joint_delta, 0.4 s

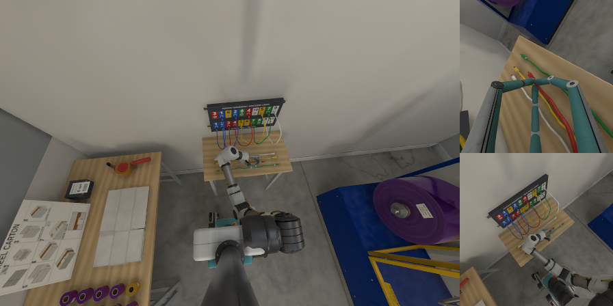R joints 14 -16 -13 85 -61 -106 -90, 490 -258 56, 3 -73 -68, -3 68 -73, 5, tips 0 -12 201, 7 0 196, -7 1 196. Torso joints 432. Base. Camera 44 -8 1137, 44 -4 -89, -9 -100 0

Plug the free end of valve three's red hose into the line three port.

R424554380623522533427503t500503499i484495493m517494492 B500500500
